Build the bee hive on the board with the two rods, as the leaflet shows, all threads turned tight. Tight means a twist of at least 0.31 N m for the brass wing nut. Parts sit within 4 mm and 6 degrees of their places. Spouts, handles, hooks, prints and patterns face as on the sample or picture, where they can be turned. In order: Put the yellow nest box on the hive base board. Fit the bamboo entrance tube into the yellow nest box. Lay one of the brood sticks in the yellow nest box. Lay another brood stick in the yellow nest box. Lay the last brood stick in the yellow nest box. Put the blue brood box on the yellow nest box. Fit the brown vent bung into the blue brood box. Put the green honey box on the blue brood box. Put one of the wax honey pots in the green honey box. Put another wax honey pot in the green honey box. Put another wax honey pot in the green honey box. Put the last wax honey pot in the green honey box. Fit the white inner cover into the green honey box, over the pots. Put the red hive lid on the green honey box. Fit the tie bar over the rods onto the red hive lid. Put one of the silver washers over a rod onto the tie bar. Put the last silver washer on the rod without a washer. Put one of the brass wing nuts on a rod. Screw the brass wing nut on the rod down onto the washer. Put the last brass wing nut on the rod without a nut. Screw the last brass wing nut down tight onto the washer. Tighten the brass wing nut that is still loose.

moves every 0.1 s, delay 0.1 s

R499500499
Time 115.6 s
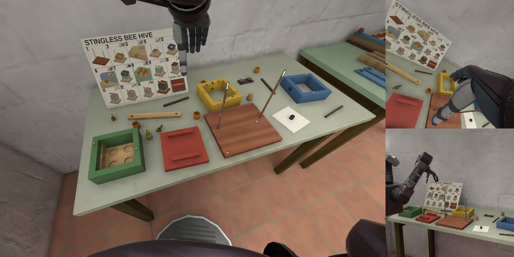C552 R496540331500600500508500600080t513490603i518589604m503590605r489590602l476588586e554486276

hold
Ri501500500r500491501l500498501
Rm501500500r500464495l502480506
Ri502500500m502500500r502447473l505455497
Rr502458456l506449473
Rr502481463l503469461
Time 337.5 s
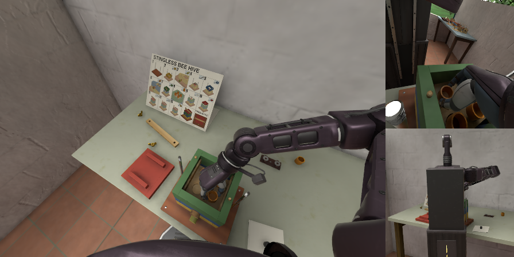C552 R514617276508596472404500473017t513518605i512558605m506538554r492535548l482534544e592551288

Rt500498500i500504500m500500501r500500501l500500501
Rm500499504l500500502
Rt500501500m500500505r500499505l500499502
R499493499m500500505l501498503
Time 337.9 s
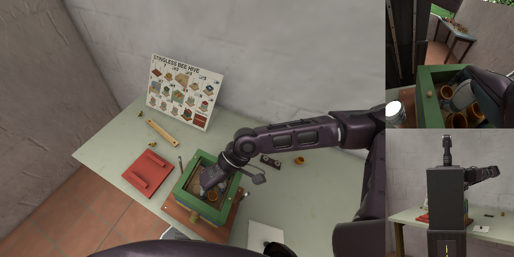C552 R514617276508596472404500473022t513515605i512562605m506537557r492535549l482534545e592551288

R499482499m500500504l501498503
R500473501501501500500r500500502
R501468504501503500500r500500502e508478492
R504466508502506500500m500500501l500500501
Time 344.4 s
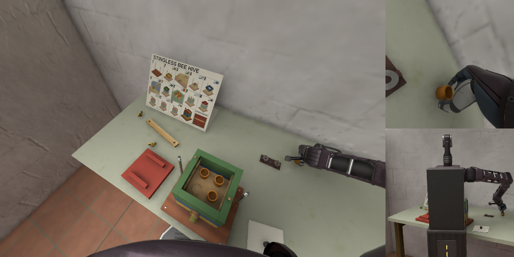C552 R621652322528595489537500593020t513517605i512562606m506537562r492534555l482533550e611561259

Rt500505500i500494500
Rt500504500i500495500
Rt500503499i501496499
Rt500508498i501492498m500500498r500500498l500500498
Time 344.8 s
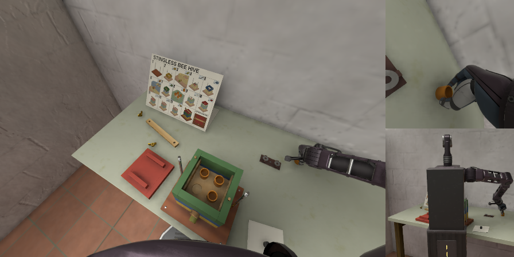C552 R621652322528595489537500593015t513520605i512558606m506537562r492534555l482533550e611561259

Rm500500497
R499498500t501509498i501492498r500500498
R498490499m500500497r500500498l501500498
R497480499500498499500r500500498
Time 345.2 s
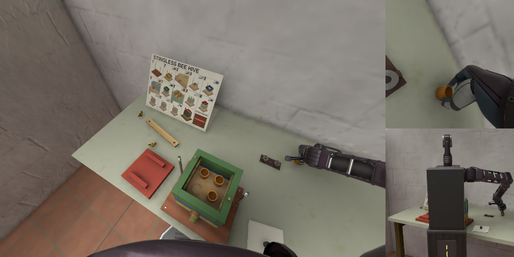C552 R621651322528595488537500593014t513521604i512558605m506537559r492534553l482533548e611561259

R495474498500495500500m500500497r500500498l501500498
R492473497500491500500
R488475495500487500500t500508498i501491498m500500497r500500498l500500498
R485477494500483500500
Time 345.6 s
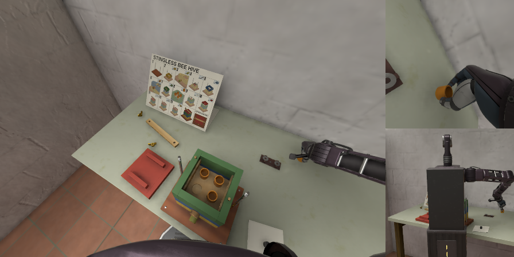C552 R619643322530595491531500595014t513521604i513558605m506537556r492534551l483533546e613557254

R484479494500482500500
R483480494500481500500
R483480494500480500500r499501499l500501499
R483480494499480500500
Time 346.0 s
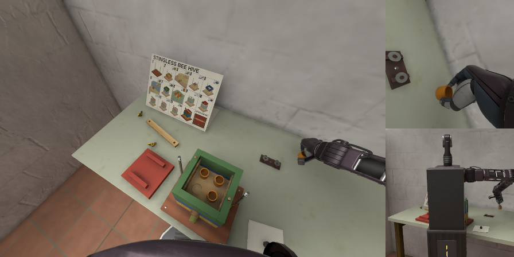C552 R613633320531595498506500600014t513521604i512558605m506537554r492534549l482533545e616553244

R483481494499481500500
R483480494500481500500
R484480494500480500500
R484480494500480500500
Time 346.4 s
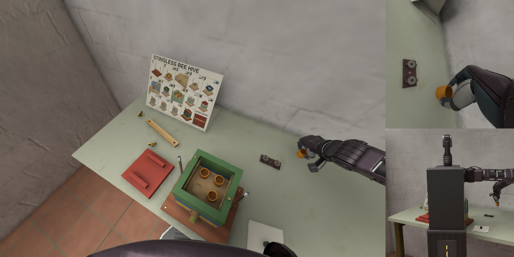C552 R605624317530595508474500597014t513521604i512558605m506537554r491535549l482534544e617551234

R484480494500481500500
R483480494500480500500
R483480494500480500500
R483481495499480500500
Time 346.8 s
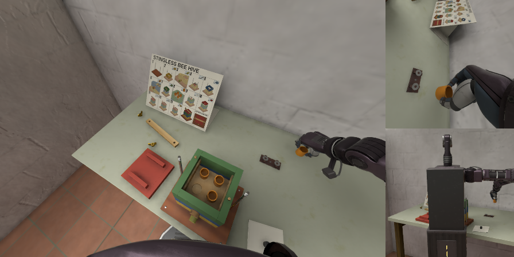C552 R599616315527595516448500585014t513521604i512558605m506537554r491535549l482534544e617551228

R484481494499480500500
R484481494500480500500
R483481495500481500500
R483481495500481500500
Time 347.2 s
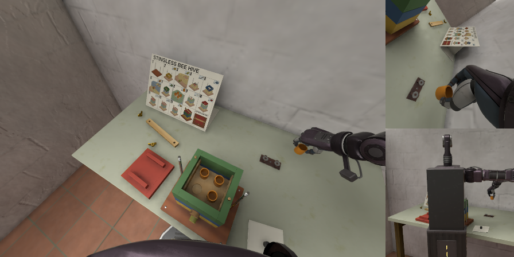C552 R593609313522595522428500570014t513521604i512558605m506537554r491535549l482534544e617551226

R483482494499480500500
R483484494499480500500
R481488494500481501500
R479492493500481501500
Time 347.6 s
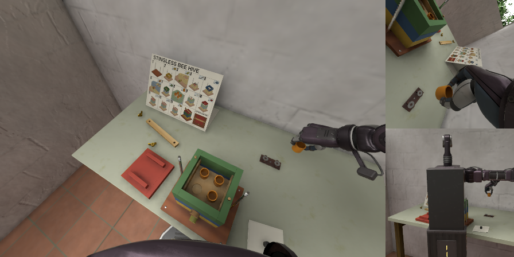C552 R586601311515595527412501547014t513521604i512558605m506537554r491535549l482534544e617550227

R477496492500481500500
R475498492500481500500
R475500492499480500500
R476500492499480500500
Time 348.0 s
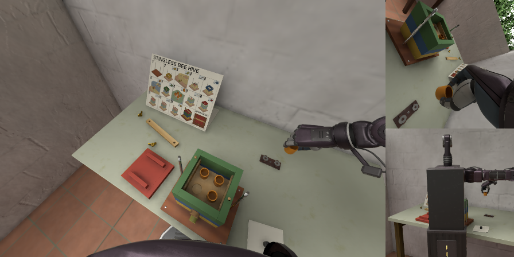C552 R577599307506595530402500521014t513521604i512558605m506537554r491535549l482534544e617549230

R475500492500480500500
R475500492500481500500
R475500492500481500500
R475500493500481500500
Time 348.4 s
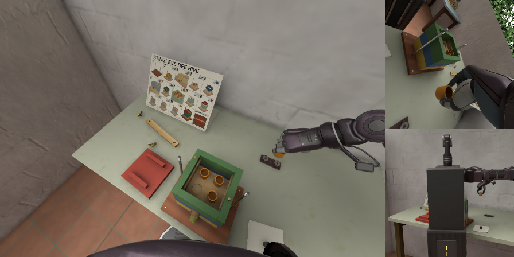C552 R567599304498595531400500492014t513521604i512558605m506537554r491535549l482534544e617549236

R475500492499480500500
R475500492500481500500
R475499492500481500500
R476500492500481500500
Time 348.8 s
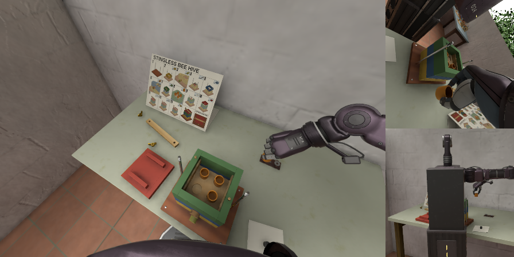C552 R555599300489595529408500462014t513521604i512558605m506537554r491535549l482534544e616548246

R475500492499480500500
R475500492499481500500
R475500493500481501500
R475500493500481501500
